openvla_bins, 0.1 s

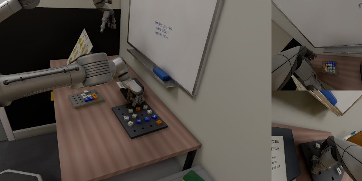R -8 71 1032, -10 88 47, 89 29 -34, 5, tips 17 35 122, 19 66 124, 7 47 74, -11 44 66. L -161 -364 1101, -8 85 51, -38 45 -81, 104, tips 9 10 133, 25 -112 135, 6 -113 135, -11 -113 131. Base. Camera 1379, 8 -86 -51

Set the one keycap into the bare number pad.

129 121 124 128 128 128 0 128 128 128 128 128 128 128 129 126 128 129 127 128 128 128 128 128 128 255 128 128 128 128 128 128 128 128 128 128 128 128 128 128 128
